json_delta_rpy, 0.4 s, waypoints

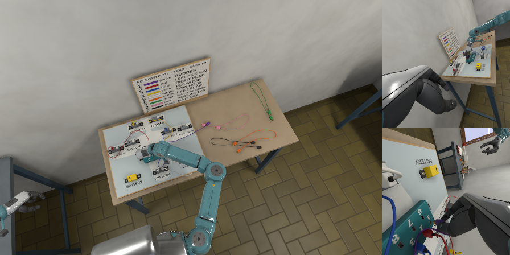R 630 -95 75, 56 3 -83, -2 100 3, 0, tips 17 35 124, 17 55 126, 7 45 62. L 470 389 242, -4 -31 -95, -75 63 -17, 15, tips 15 -26 124, 15 -68 125, 7 -44 75. Base. Camera 92 -227 1356, 41 -12 -90, -32 -95 -2

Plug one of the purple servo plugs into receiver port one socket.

{"right": {"position": {"x": 1.9, "y": -0.6, "z": -9.2}, "rotation": {"roll": 3.4, "pitch": -1.8, "yaw": -0.9}, "thumb": {"thumb_x": -1.0, "thumb_y": 11.0, "thumb_z": -4.0}, "index": {"index_x": 1.0, "index_y": -13.0, "index_z": -5.0}, "middle": {"middle_x": 0.0, "middle_y": 0.0, "middle_z": -0.1}}, "left": {"thumb": {"thumb_x": 0.0, "thumb_y": 0.2, "thumb_z": 0.0}, "index": {"index_x": -0.8, "index_y": 0.1, "index_z": 0.0}, "middle": {"middle_x": 0.0, "middle_y": 0.0, "middle_z": 0.1}}}
